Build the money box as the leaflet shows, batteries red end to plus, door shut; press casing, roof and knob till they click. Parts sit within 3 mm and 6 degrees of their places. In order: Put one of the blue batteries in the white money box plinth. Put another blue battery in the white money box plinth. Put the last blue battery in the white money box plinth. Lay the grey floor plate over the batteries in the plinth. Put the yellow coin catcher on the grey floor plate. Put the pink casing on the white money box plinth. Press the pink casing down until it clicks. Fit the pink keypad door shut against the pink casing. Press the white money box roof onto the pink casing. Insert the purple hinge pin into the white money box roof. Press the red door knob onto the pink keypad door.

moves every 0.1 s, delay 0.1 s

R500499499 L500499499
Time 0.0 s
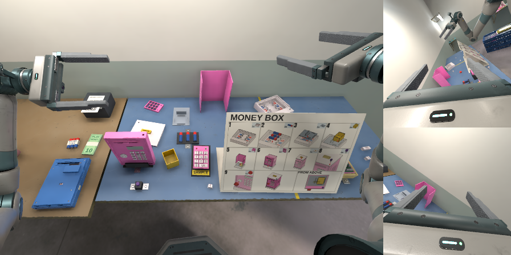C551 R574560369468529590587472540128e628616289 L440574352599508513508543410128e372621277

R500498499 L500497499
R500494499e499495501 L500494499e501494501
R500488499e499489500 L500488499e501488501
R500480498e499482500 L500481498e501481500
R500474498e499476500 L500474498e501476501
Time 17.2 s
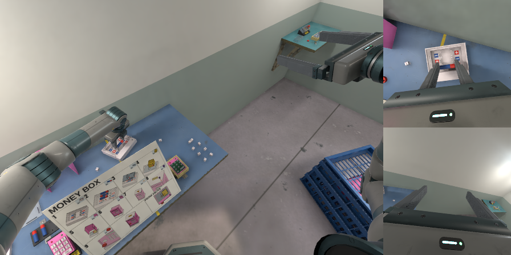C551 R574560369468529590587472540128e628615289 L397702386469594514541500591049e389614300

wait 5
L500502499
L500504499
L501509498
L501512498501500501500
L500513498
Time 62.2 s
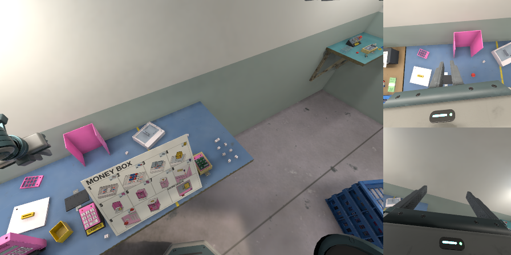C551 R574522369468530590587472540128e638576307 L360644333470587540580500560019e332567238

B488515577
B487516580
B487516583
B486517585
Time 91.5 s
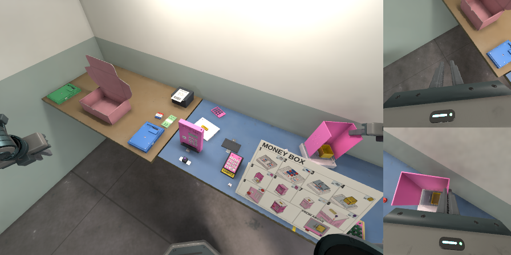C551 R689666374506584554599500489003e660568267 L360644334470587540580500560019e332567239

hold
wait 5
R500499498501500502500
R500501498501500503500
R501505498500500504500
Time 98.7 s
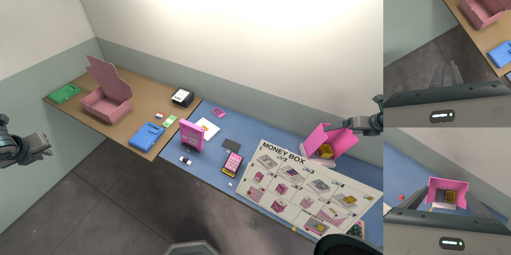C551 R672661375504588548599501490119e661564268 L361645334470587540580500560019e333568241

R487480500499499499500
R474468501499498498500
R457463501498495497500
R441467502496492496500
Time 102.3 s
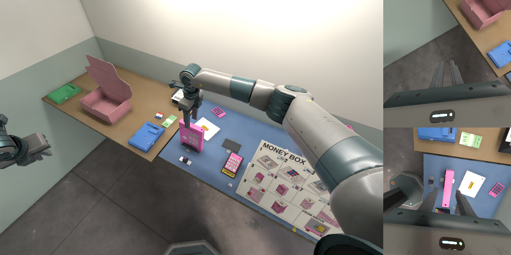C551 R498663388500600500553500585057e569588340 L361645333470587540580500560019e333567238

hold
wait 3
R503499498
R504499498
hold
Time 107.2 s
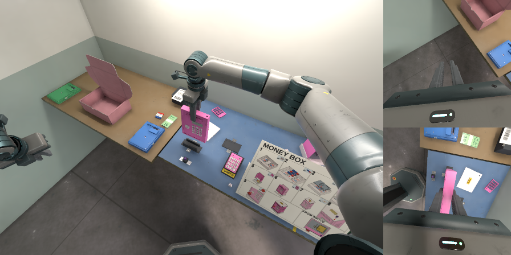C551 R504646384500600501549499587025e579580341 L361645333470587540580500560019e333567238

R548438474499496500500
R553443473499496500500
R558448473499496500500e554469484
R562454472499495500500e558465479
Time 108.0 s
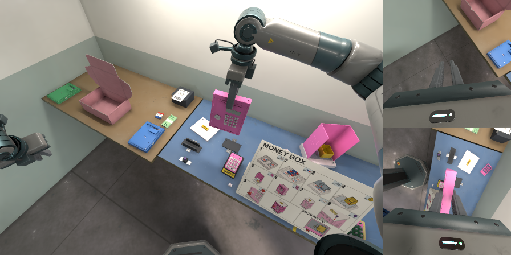C551 R538612367500600501540500592025e614559331 L360644333470587540580500560019e333567238

R576475476499495499500
R577479478499496499500
R578483479500495499500
R579487481500496500500
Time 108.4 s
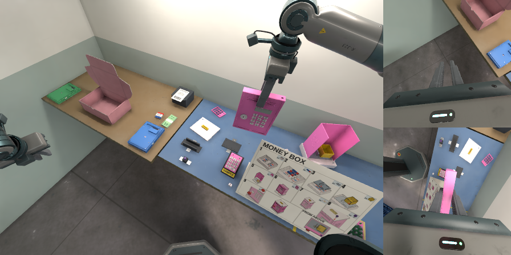C551 R561603360500600500536500593025e633555316 L360644333470587540580500560019e332567238

R579491482500496500500
R580495484499496500500e539495444
R580499486500496499500e534495445
R579504488500496499500e530496446
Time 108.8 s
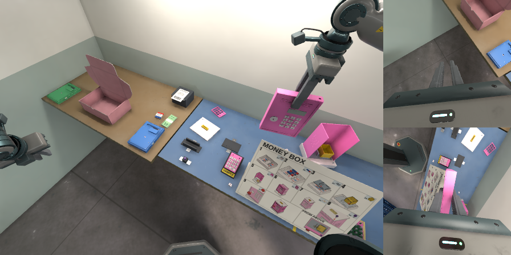C551 R587600354499600500531500595025e648553298 L360644333470587540580500560019e332567238

R579509489500496499500e525498449
R578513491500496500500
R577518493500496500500
R575523495500496499500
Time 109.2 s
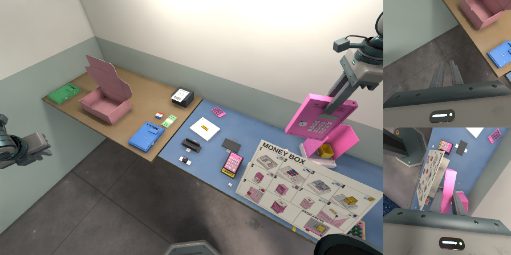C551 R613603351499600500526500596025e657553280 L360644333470587540580500560019e332567239

R574529497500495499500
R571534499501495499500
R567540501501496499500
R563547502501496499500
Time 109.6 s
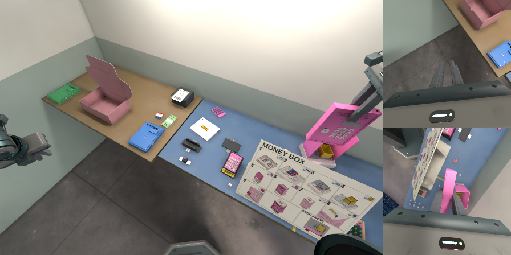C551 R637612350499600500521501598025e660553269 L360644334470587540580500560019e332567239

R557552504500496499500
R551558505500496499500
R544563508501496499500
R537567509501496499500
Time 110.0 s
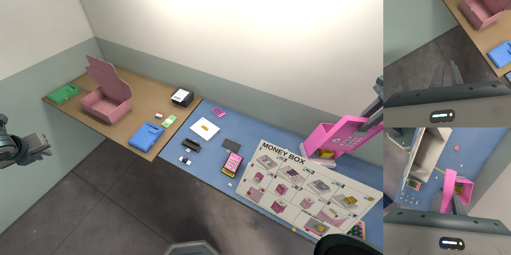C551 R656629351499600499517501599025e661555267 L360644334470587540580500560019e332567239

R529571509501496499500
R521569508500497499500
R514565507500498499500
R509552506
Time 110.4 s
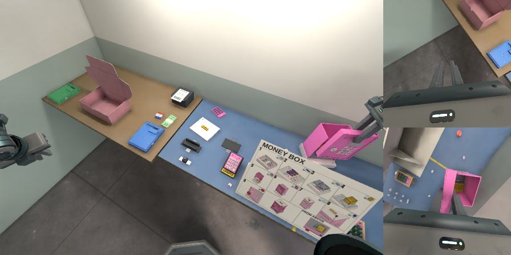C551 R668652354499600500512500599025e659561272 L360644334470587540580500560019e332567239

R504538504501499499500
R501523502
hold
R498503500
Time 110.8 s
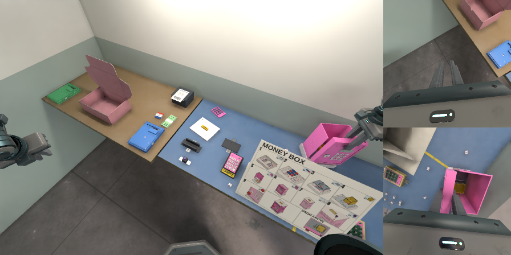C551 R670666356500600500511500599025e656567277 L360644333470587540580500560019e332567239

hold
hold
hold
hold
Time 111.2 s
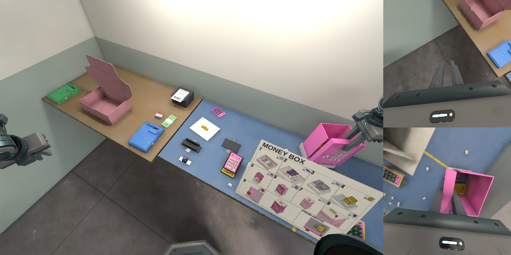C551 R670668356500600500511500599025e656568278 L360644333470587540580500560019e332567239

hold
hold
hold
R498497499
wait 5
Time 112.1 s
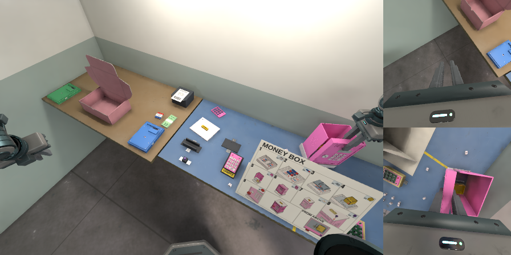C551 R670668356500600500511500599025e656568278 L360644333470587540580500560019e332567239

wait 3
R499500500
R498502502
R498505504499500500500
R499507504
R499508503
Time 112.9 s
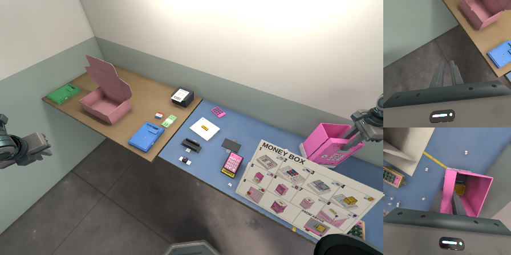C551 R670669357500600500511500599025e656568279 L360644333470587540580500560019e332567239

R499508501
R499508500
R500509499
R501508499501500502500
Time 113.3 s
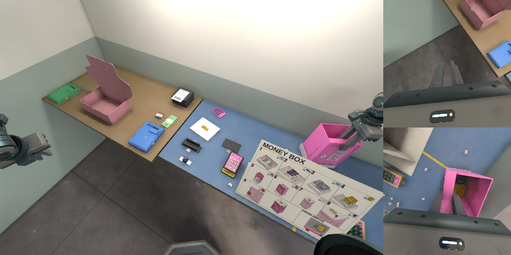C551 R670670358502600499511501599025e655570282 L360645334470587540580500560019e333567239

hold
R501508499
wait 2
R501506499
R501504499
R500498499
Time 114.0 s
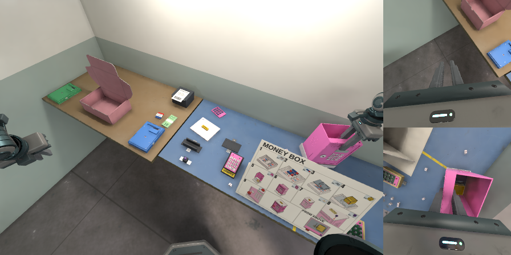C551 R670670359502600499512501599025e655570282 L360645334470587540580500560019e333567240

R500493498500500501500
R499487497
R499481495500500500500
R499481494
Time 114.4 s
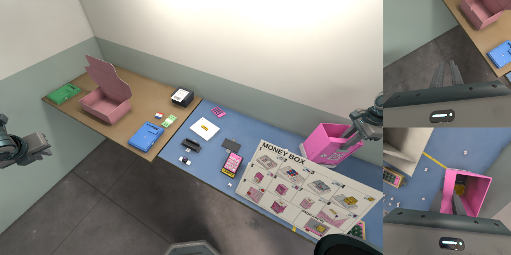C551 R669668358500600499512501599025e654569280 L360644333470587540580500560019e332567239

R499485494501500501500
R500492495
hold
hold
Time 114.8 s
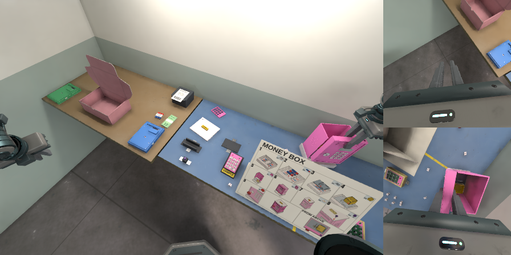C551 R670664357500600500512500599025e656567278 L360644334470587540580500560019e332567239

hold
hold
hold
hold
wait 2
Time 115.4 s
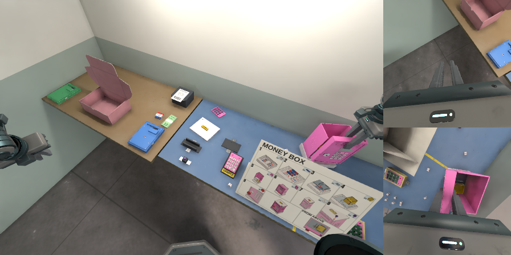C551 R670664356500600500512501599025e656567278 L360644333470587540580500560019e332567239

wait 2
R499501499
R499503500
R500508502500499500500
R500512503e495505512
R500514503
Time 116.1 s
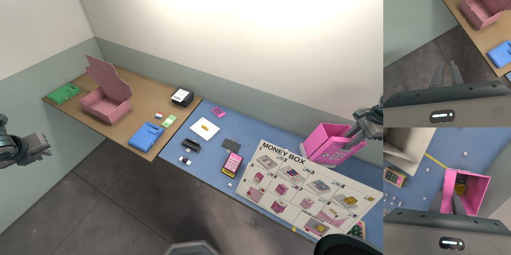C551 R670666357499600499511501599025e656567278 L360644333470587540580500560019e332567239

R500512503
R500510501
R500508500
R500509500
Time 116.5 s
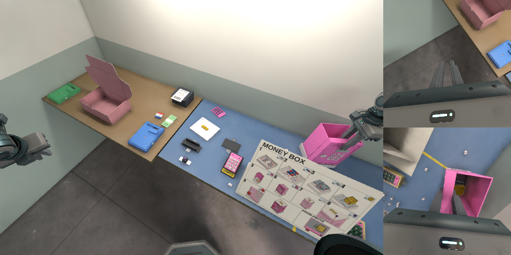C551 R670669358500600499511501599025e655569282 L360644334470587540580500560019e332567239

R501509500
R501509500
hold
hold
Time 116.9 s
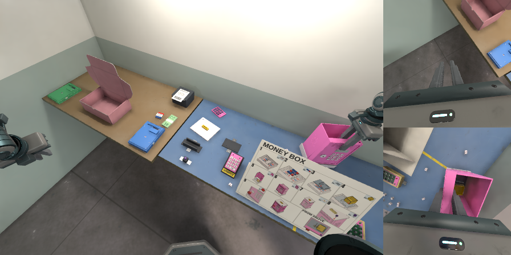C551 R670670359501600499511501599025e655569283 L361645334471587540580500560019e333567240

hold
R501507499
R501504499
R501499499501500501500
R500493499
R500487497
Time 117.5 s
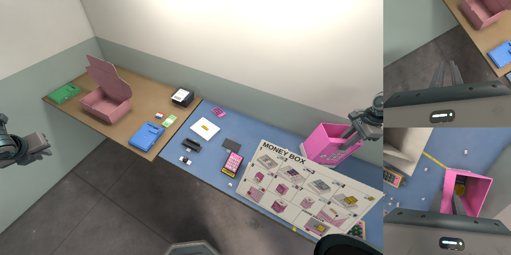C551 R670669359501600499511501599025e655569283 L360644334470587540580500560019e333567239

R500481496
R500481493
R499486493500500501500
R499492494
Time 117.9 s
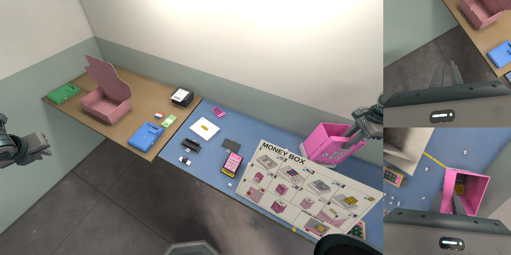C551 R669665357500600500511500599025e655566279 L360644333470587540580500560019e332567239

hold
hold
R500499499
hold
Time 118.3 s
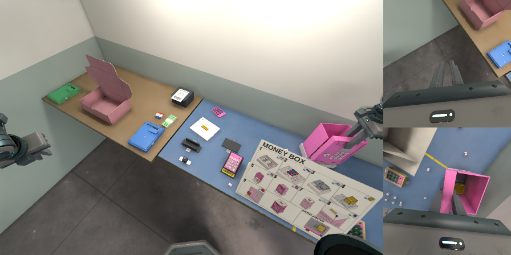C551 R670664356500600499511501599025e656566278 L360644333470587540580500560019e332567239

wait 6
R499498499
hold
R499500500
R499503502
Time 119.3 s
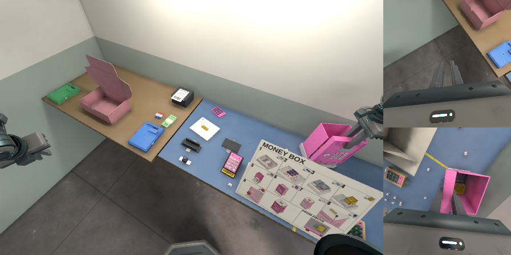C551 R670664356500600499511501599025e656566278 L360644333470587540580500560019e332567239

R499506503
R500508504
R500508503500499499500
R500506502
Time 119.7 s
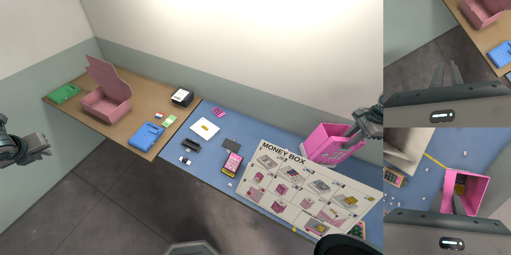C551 R670666358499600499511501599025e655567280 L360644333470587540580500560019e332567239

R500504500
R500501500501500500500
R499500499
hold
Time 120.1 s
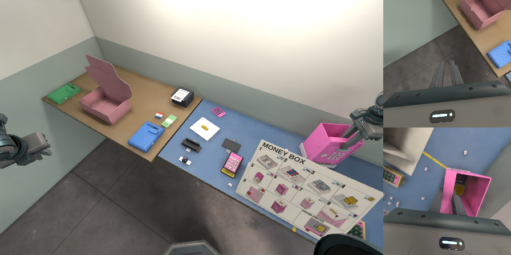C551 R670668358500600499511501599025e655568281 L360644333470587540580500560019e332567239

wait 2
R500498499
hold
R500500499
R500501499
R500503499
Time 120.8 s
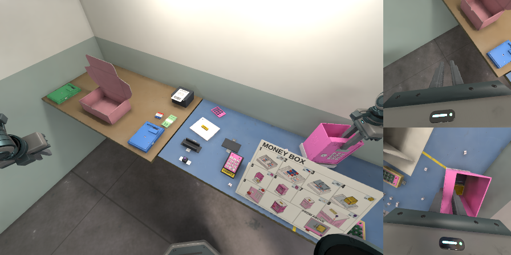C551 R670669358500600500511500599025e655568281 L360644333470587540580500560019e332567239

R500504499
R500505499
R500505499
R500504499
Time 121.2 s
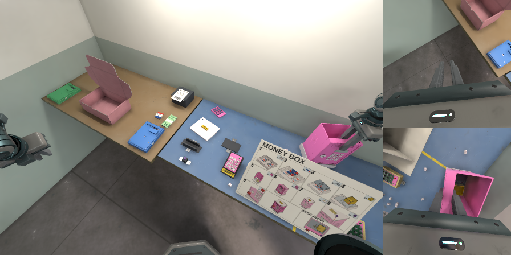C551 R670671358500600500511500599025e654569282 L360644333470587540580500560019e332567239

hold
hold
hold
R499501499500500500515
hold
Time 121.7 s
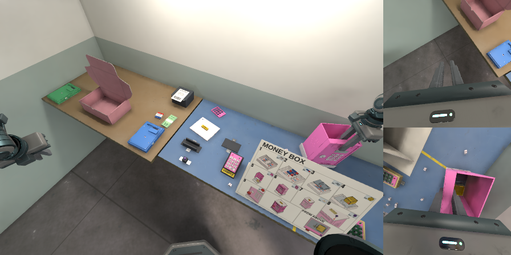C551 R670672358500600500511500599025e654570282 L360644334470587540580500560019e332567239

hold
R500499499
R500496499
R500492499
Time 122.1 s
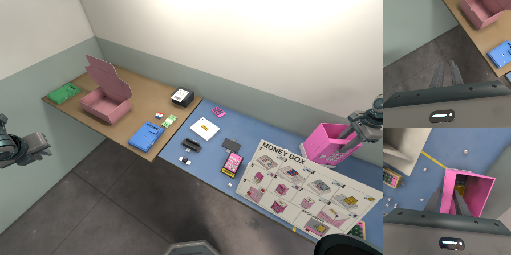C551 R670672358500600500511500599040e654570282 L360644333470587540580500560019e332567239

R499484499
R498475499
R491467502
R480463506501501500500
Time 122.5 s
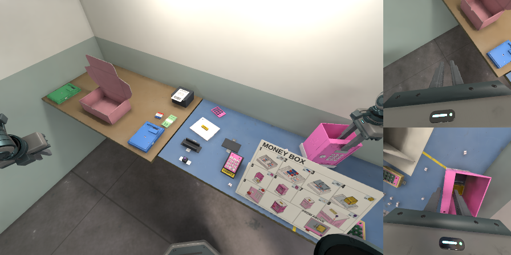C551 R670667358500600500511500599040e655568281 L360644333470587540580500560019e332567239

R464467512502503502500
R449477517503505503500
R436489522504507505500
R427500526504508506500
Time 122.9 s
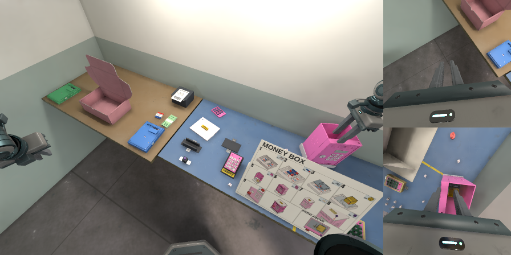C551 R658658363498600502514498599040e656565280 L360644334470587540580500560019e332567239

R423507528505509507500
R422512528505509508500e486512525
R422515527505510508500e484513527
R423517527505510508500
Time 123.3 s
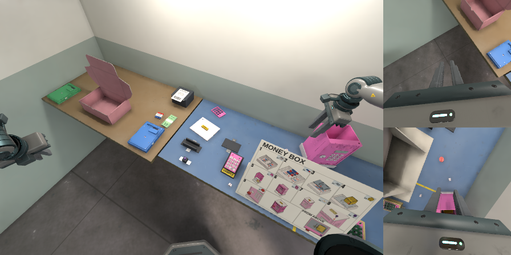C551 R634660372492599508525494597040e653568285 L360644333470587540580500560019e332567239

R423519527505510508500
R423520527505510508500
R424521527505510509500
R424521527505510509500
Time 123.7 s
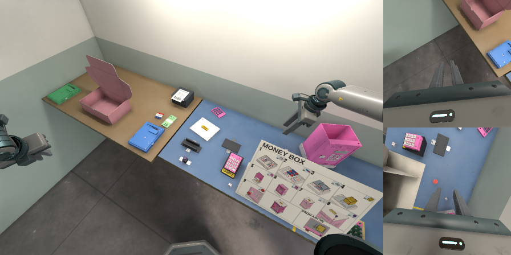C551 R609667382485598514536492593040e647574294 L360645333470587540580500560019e332567239

R425522527505509509500
R425523527505509509500
R425523528505509509500e464526531
R425524528504510509500
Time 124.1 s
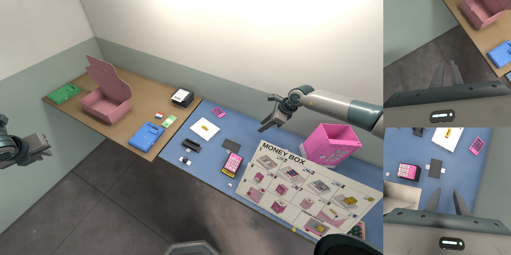C551 R584675391477595521547492588040e638582303 L360645333470587540580500560019e332567239

R426525527504509509500
R426526527504509509500
R427527528504509509500
R428527528504509509500
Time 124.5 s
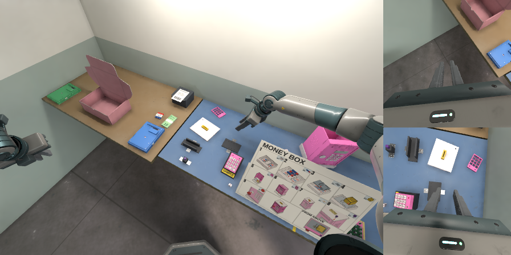C551 R560684400470591527556494582040e625591313 L360645333470587540580500560019e333567239

R430529528504509510500
R431532528504509509500
R436533527503508508500
R444532525502506507500
